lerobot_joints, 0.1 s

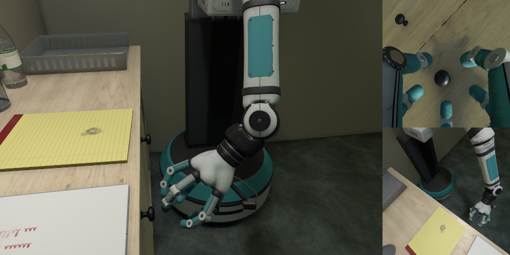R joints 9 80 63 109 -44 -37, 720 -274 698, 15 -69 -71, -14 -72 68, 68, tips 0 -42 147, 40 -13 147, 25 34 146, -25 34 146, -40 -13 147. Torso joints 685. Camera 1121 -310 1174, -82 13 -56, 15 99 1
{"j1.pos": 9.2, "j2.pos": 79.7, "j3.pos": 63.1, "j4.pos": 108.8, "j5.pos": -44.0, "j6.pos": -37.4, "grip.pos": 43, "thumb_x.pos": 0.0, "thumb_y.pos": -41.9, "thumb_z.pos": 146.9, "index_x.pos": 40.0, "index_y.pos": -12.8, "index_z.pos": 146.6, "middle_x.pos": 24.6, "middle_y.pos": 33.7, "middle_z.pos": 146.2, "ring_x.pos": -24.7, "ring_y.pos": 33.9, "ring_z.pos": 146.4, "little_x.pos": -40.0, "little_y.pos": -12.8, "little_z.pos": 146.6, "t1.pos": 684.8}

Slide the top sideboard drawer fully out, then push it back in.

{"j1.pos": 10.4, "j2.pos": 79.9, "j3.pos": 64.0, "j4.pos": 107.0, "j5.pos": -43.0, "j6.pos": -36.3, "grip.pos": 39, "thumb_x.pos": 0.0, "thumb_y.pos": -36.9, "thumb_z.pos": 146.9, "index_x.pos": 36.0, "index_y.pos": -11.8, "index_z.pos": 146.6, "middle_x.pos": 22.6, "middle_y.pos": 30.7, "middle_z.pos": 146.2, "ring_x.pos": -22.7, "ring_y.pos": 30.4, "ring_z.pos": 146.4, "little_x.pos": -35.5, "little_y.pos": -11.3, "little_z.pos": 146.6, "t1.pos": 684.8}
